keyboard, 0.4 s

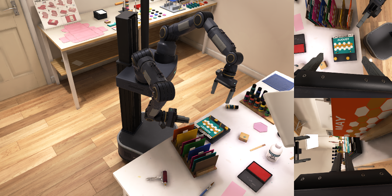R 243 996 987, 99 13 -10, -14 98 -15, 10. L 413 830 1011, -22 94 -26, -45 14 88, 110. Base. Camera 1826, 0 64 77, 100 0 0

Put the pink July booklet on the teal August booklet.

R> a35 r50 s53 k17 q12 j4
